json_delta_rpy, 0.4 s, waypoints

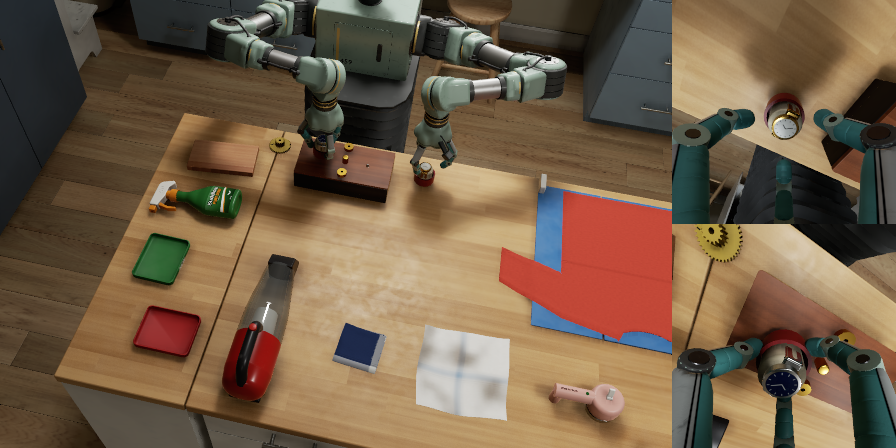R 450 -28 110, 0 0 -100, -1 100 0, 47, tips 0 -32 146, 28 16 146, -27 16 146. L 409 243 82, 0 0 -100, 87 -50 0, 68, tips 0 42 147, 36 -21 146, -36 -21 146. Base. Camera 1658 226 1439, -59 -10 -80, -22 98 3

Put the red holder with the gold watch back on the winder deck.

{"right": {"position": {"x": 1.4, "y": 0.0, "z": -7.1}, "rotation": {"roll": 0.4, "pitch": 0.7, "yaw": 0.0}, "grip": 0.23, "thumb": {"thumb_x": 0.0, "thumb_y": 30.0, "thumb_z": -13.4}, "index": {"index_x": -35.3, "index_y": -22.5, "index_z": -23.0}, "middle": {"middle_x": 34.1, "middle_y": -19.6, "middle_z": -21.6}}, "left": {"position": {"x": -0.8, "y": 0.9, "z": -28.0}, "thumb": {"thumb_x": 0.0, "thumb_y": 0.1, "thumb_z": 0.0}, "index": {"index_x": -0.3, "index_y": -0.3, "index_z": -0.1}, "middle": {"middle_x": -0.9, "middle_y": -0.2, "middle_z": 0.2}}, "base": {"forward": 0.1, "left": 0.1, "turn_left": 0.0}}
